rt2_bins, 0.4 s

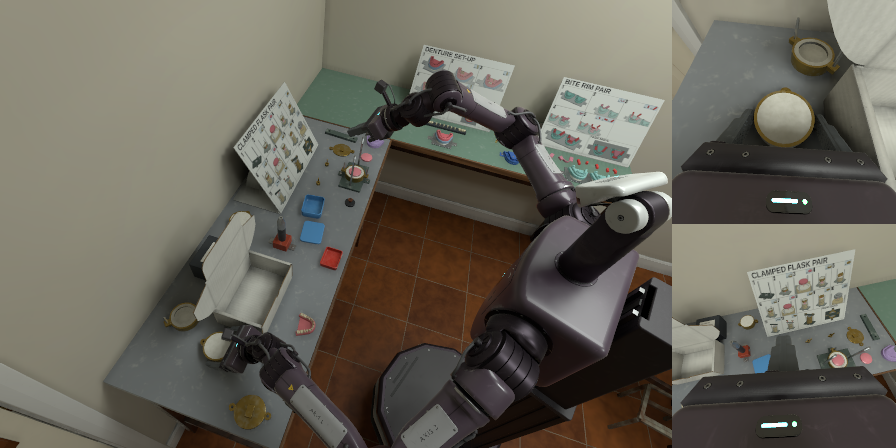R 684 -108 388, 75 17 -64, 22 -98 0, 0. L 624 495 18, 71 27 -65, 36 -93 0, 88. Base. Camera 217 619 1039, 34 -52 -78, -77 -63 8

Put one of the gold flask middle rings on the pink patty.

0 128 128 128 128 128 128 255 128 128 128 127 129 128 162 128 128 128
